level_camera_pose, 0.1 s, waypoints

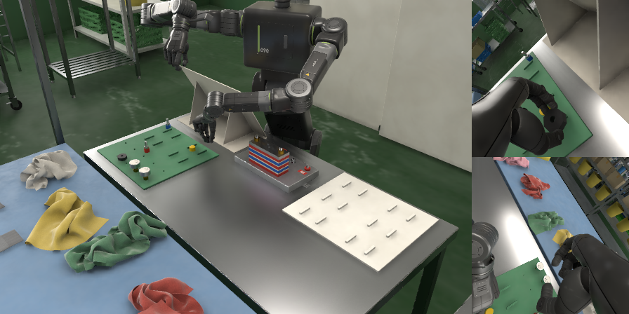R -209 581 1567, 0 100 0, -26 0 -97, 16, tips 17 25 106, 17 69 108, 7 43 74, -10 40 66, -21 39 60. L -130 883 1593, 0 100 0, 54 0 -84, 31, tips 15 -24 124, 24 -70 125, 6 -70 125, -10 -42 56, -22 -42 51. Base. Camera 968, -1 52 85, 100 2 0
R448645642500600500474500403016t500500500i500500500m500500500r500500500l500500500 L468721648500600500554500416031t500500500i500500500m500500500r500500500l500500500 B500500500

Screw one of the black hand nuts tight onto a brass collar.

R448645642500600500474500403017l501500500 L473713643500600500564500424016t502480494i498512497m500509497r500501501l501501501
